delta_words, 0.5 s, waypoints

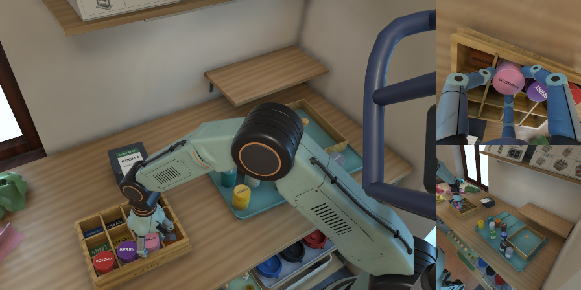R -140 895 517, 0 100 -1, -94 0 -33, 46, tips 0 -31 145, 28 15 146, -26 16 146. Base. Camera 974, 4 71 71, 100 -5 0

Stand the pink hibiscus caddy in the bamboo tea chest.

R down 1 tipaway 0 open 7t500495500i504502500m497502500
